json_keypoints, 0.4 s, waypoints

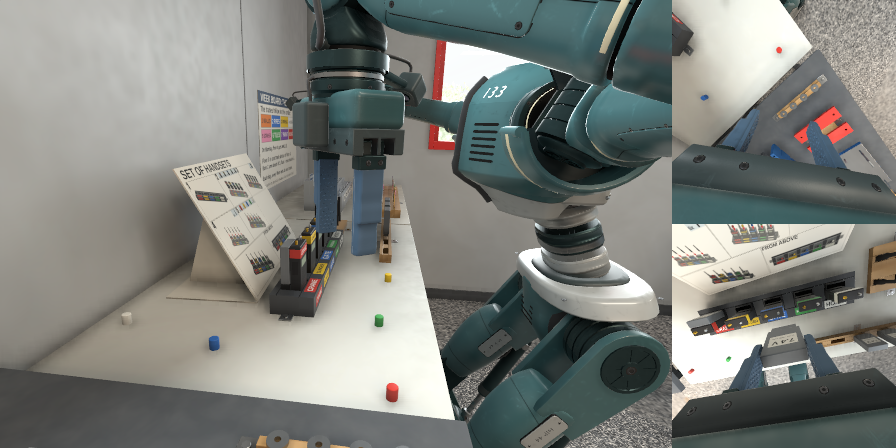R 436 -138 265, -1 0 -100, 0 -100 0, 55. L 327 395 252, 0 1 -100, -56 83 0, 67. Base. Camera 288 727 346, 13 -96 -26, -99 -14 2
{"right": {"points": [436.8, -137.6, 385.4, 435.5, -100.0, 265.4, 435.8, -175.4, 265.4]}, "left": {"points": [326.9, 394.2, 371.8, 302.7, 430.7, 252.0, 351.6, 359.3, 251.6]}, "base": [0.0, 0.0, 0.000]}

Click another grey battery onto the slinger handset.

{"right": {"points": [492.7, -48.3, 338.1, 492.6, -15.1, 218.2, 492.8, -80.9, 218.0]}, "left": {"points": [326.7, 394.5, 371.8, 302.5, 430.8, 251.9, 351.3, 359.4, 251.7]}, "base": [0.2, 0.1, 0.000]}
